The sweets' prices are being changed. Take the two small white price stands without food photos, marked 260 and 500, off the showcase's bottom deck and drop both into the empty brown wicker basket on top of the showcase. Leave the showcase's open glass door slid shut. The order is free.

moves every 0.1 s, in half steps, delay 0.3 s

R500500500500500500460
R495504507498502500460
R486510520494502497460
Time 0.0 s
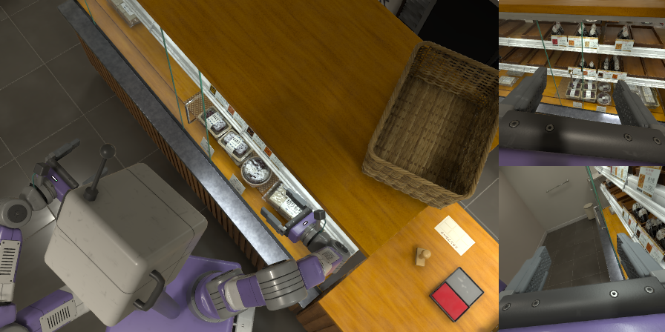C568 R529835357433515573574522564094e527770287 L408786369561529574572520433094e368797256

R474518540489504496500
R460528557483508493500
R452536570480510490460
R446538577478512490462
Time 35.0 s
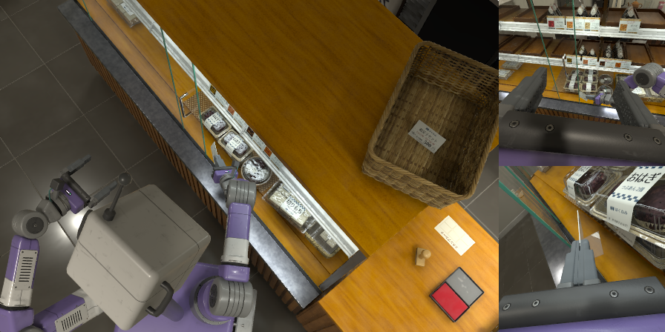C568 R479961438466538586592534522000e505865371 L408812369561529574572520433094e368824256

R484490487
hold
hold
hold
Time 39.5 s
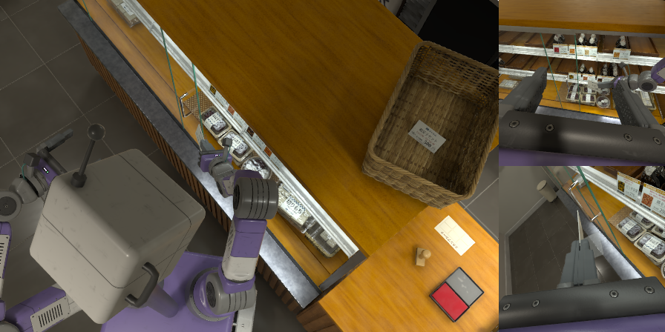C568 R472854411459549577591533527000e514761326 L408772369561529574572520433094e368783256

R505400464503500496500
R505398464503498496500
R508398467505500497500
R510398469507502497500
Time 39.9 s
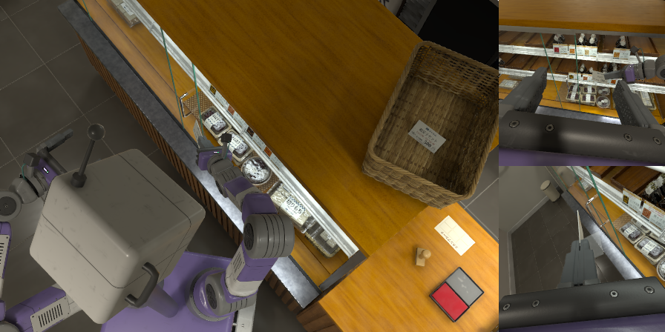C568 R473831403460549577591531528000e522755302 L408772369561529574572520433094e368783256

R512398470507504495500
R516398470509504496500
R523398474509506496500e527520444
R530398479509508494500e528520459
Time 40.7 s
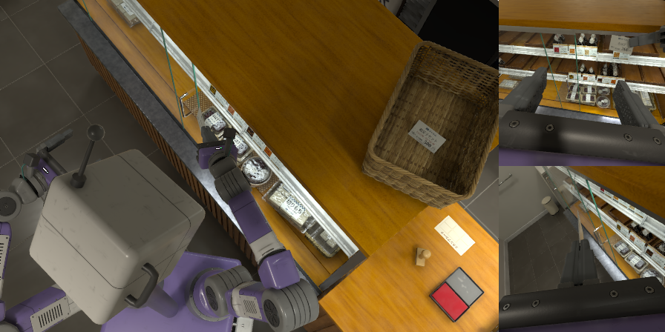C568 R481785390468543585594521525000e532761272 L408772369561529574572520433094e368783256

R571416510505520495500
R579422511505522495500
R586430511505524497500
R591436512503524496500
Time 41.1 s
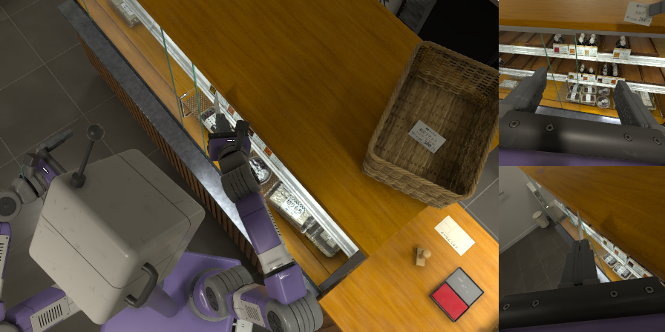C568 R494764389480539590598516515000e532761270 L408772369561529574572520433094e368783256

R596440509503526496500
R601446505503526496500
R602450499502526498500
R603454496502526498500
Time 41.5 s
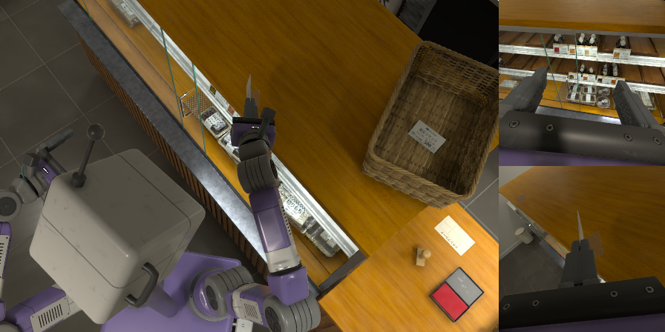C568 R513749392498537593599513497000e530760272 L408772369561529574572520433094e368783256

R606458490503528496500
R609462486501528496500
R609468485500528498500
R607472482500528498500
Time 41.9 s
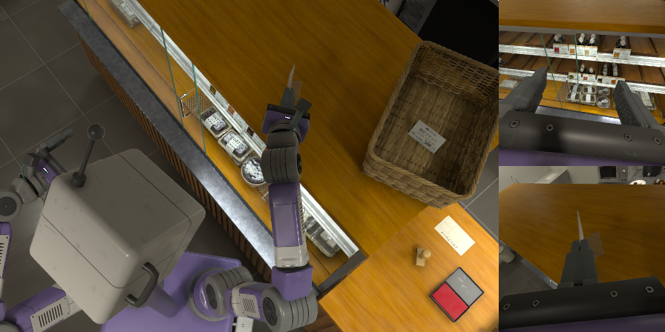C568 R536738391517536592597512478000e529758275 L408772369561529574572520433094e368783256

R608476480500526498500
R610482479500526498500
R610490477498528498500
R610498477496528499500
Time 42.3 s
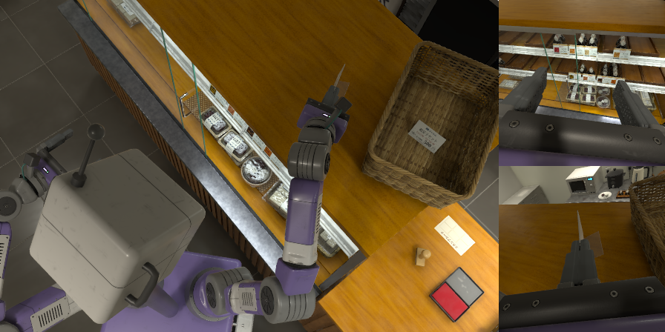C568 R560731387536535586590510458000e528757280 L408772369561529574572520433094e368783256

R610514479491526502500
R607528482489526504500
R598546487489524506500
R587560491486520508500
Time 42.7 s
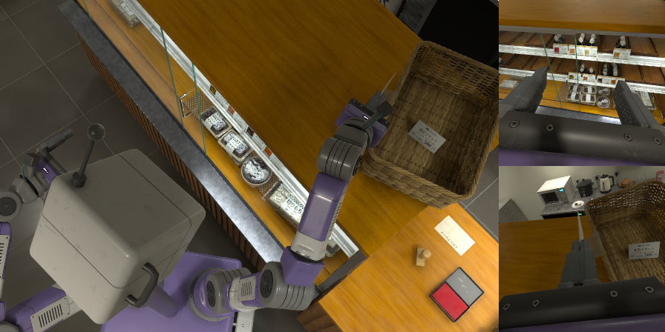C568 R588730381555538574578508438000e528756288 L408772369561529574572520433094e368783256

R570566495486514508500
R553564502488510508500
R533552506493506507500
R517536507
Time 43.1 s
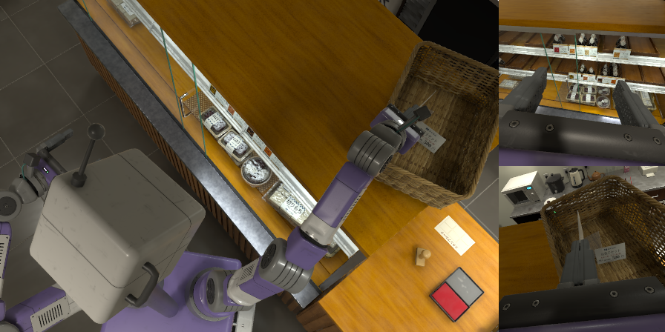C568 R606741379562547562568505427000e529757298 L408772369561529574572520433094e368783256

R506518503498500502500
hold
R500500500
R500500502
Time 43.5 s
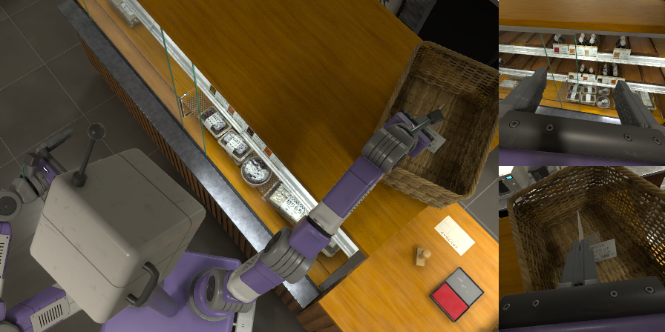C568 R613751380562553558566505425000e530758301 L408772369561529574572520433094e368783256

hold
hold
R500500500500500500540
R500500500
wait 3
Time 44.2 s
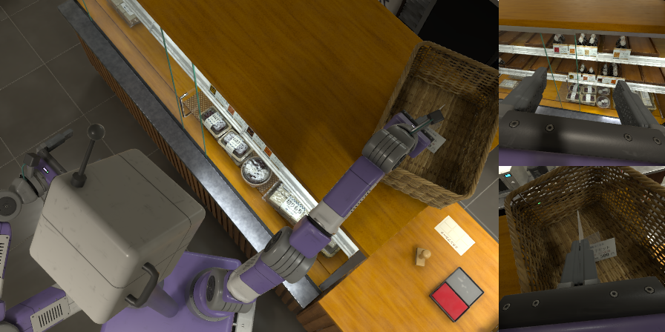C568 R613751380562553558566504425000e530758301 L408772369561529574572520433094e368783256

hold
hold
hold
hold
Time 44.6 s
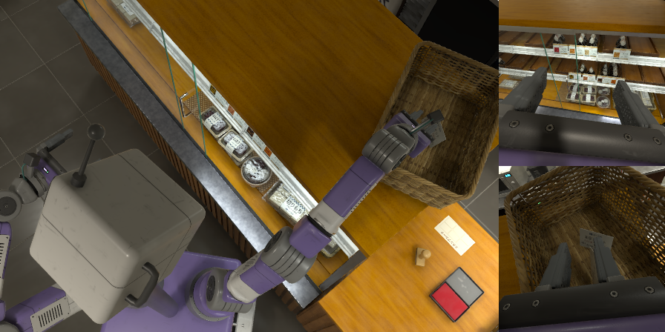C568 R613751380562553558566504425040e530758301 L408772369561529574572520433094e368783256

hold
hold
R498496498500506500520 L506510513500498502460
R496492491500512500500 L513520529497496504460
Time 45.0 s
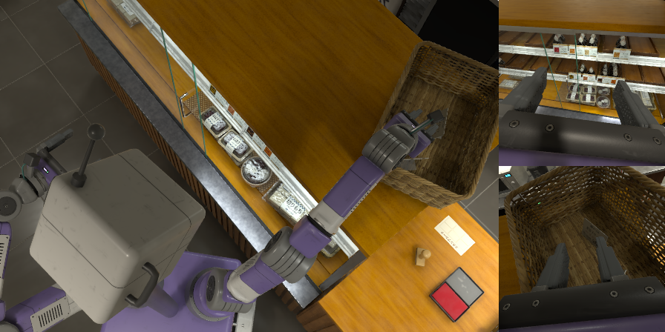C568 R613751380562553558566504425040e530758301 L408772369561529574572520433094e368783256

R491482484500518498500 L523536549495494505460
R485472475503524496500 L530548567495494507460
R469458459505524493500 L534556576492492509460
R453450446508522491500 L535560580492490509470
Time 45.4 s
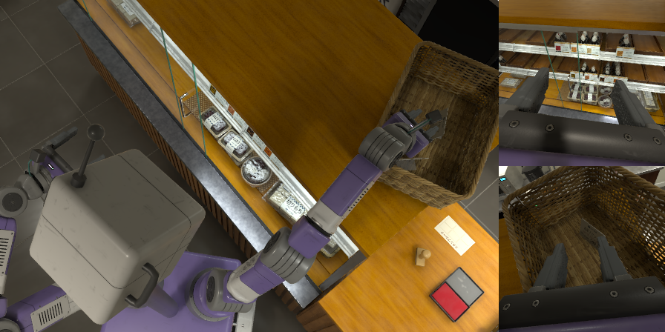C568 R612749378567553552559504420058e529758300 L411777375558532575573520435074e369779260

R446458441505524495500 L535560580492490509500
R446468445500528500500 L535562580492492509500
R453480456497530504500 L535562584492492509500
R461488468497530506500 L533562584490492508500
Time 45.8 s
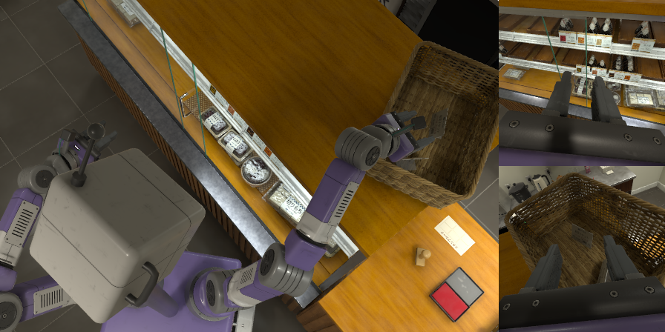C568 R602739367578547541544506410060e528756290 L419790392551540576576522438029e372767275

R474494477497522504500 L533562582490492510500
R485498485497514504500 L533564580490494510500
R494500491 L534566578488496508500
L532568577488498508500
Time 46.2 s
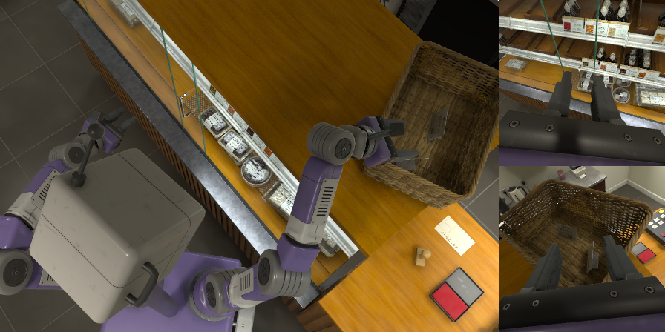C568 R593736359584549524525506403060e527756291 L426804411543549575577523441029e379758297

L526572576486500508500
L525574572486504508500
L522578567487512506500
L517584560487518504500
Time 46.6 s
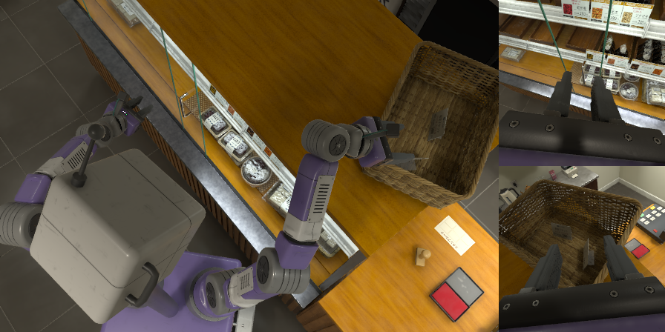C568 R592736358584550522522505403060e526756292 L434821430539560570576521439029e388756321

L510590553488524498500
L507594546491528492500
L506594544492530490500
L506594540490532488500
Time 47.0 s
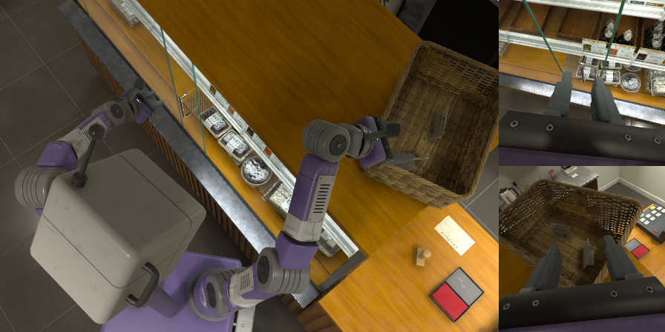C568 R593736358584550522522505403060e526756292 L438838441546567558567517428029e390765343

L507590538491532486500
L506582534492528486500
L503562525494520489500
L503540517495512493500
